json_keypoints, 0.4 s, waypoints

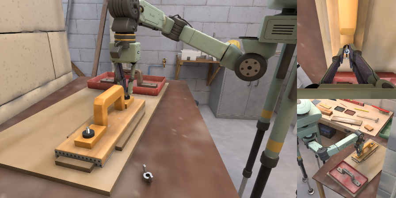R 586 353 977, 0 0 -100, 97 24 0, 14. Base. Camera 266 811 1169, 42 -82 -38, -88 -47 2
{"arm": {"points": [586.6, 353.1, 1097.3, 569.9, 349.3, 977.3, 603.0, 357.3, 977.2]}, "base": [0.0, 0.0, 0.000]}

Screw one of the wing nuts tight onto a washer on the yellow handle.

{"arm": {"points": [586.3, 353.1, 1096.2, 578.4, 359.7, 976.2, 594.4, 347.2, 976.2]}, "base": [-0.2, 0.1, 0.000]}
